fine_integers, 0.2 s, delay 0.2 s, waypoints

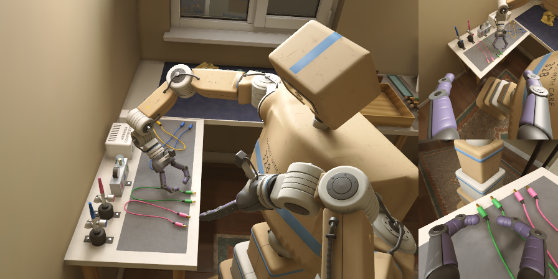R 293 -279 31, -49 61 -62, 78 62 0, 28, tips 0 -23 130, 0 22 131. L 269 88 388, 24 -66 -71, -85 -50 18, 126, tips 0 75 146, 0 -74 147. Base. Camera 471 553 945, -24 -74 -63, -96 26 6
29272,-27876,3067,-9878,-20552,-4811,2796,0,-2260,13030,0,2196,13061,26865,8757,38840,22269,-11640,7646,12610,0,7457,14601,0,-7409,14653,0,0,0

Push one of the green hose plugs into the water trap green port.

27492,-26679,2071,-9913,-20544,-4813,2806,0,-2323,13029,0,2150,13061,26874,8738,38839,22264,-11640,7661,12610,0,7458,14600,0,-7410,14652,65,18,13
